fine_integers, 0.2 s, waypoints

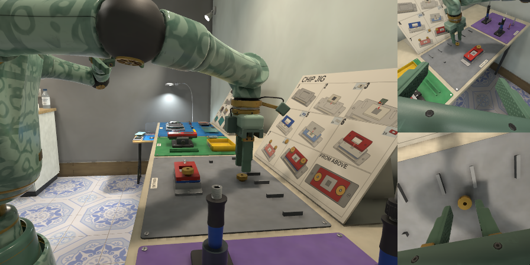R 609 -349 42, 0 0 -100, -32 -95 0, 37. L 399 -8 280, 38 -78 -50, -93 -31 -21, 110. Camera 266 -801 220, 44 88 -18, 90 -44 2
60925,-34860,4233,-31000,5029,4,3746,39926,-770,28007,18629,-15142,12581,11000

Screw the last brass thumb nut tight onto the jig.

60837,-34860,3348,-30999,5046,6,3746,39910,-770,28009,18627,-15143,12591,11000
